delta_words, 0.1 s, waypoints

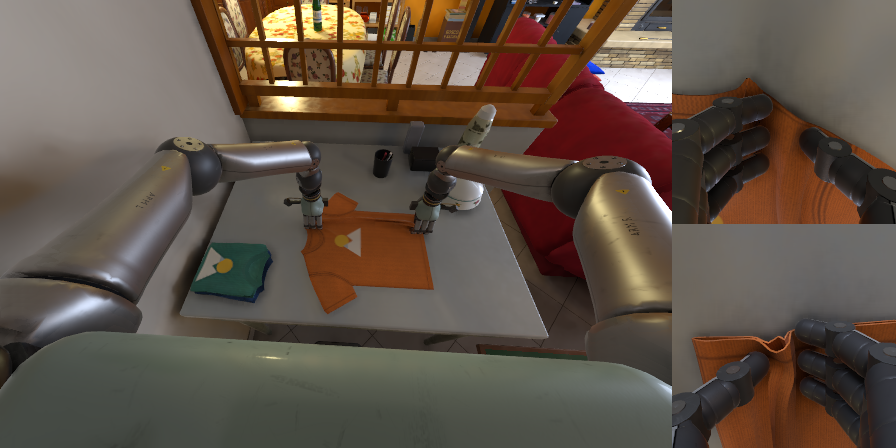R 307 704 466, 0 100 -1, -5 -1 -100, 19, tips 0 -19 144, 23 16 146, 0 17 146, -23 18 146. L -80 704 488, 0 100 1, 4 -1 100, 19, tips 0 20 145, 23 -17 146, 0 -17 146, -23 -17 145. Base. Head 3 56. Camera 722, 0 83 56, 100 0 0

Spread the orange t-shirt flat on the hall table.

R right 1 down 5 near 1 tipaway 0 close 5t500506498i500499500m500498500r500498500 L down 4 near 2 tipaway 0 close 9t500492498i500504499m500504500r500503500 B499501500 E499500
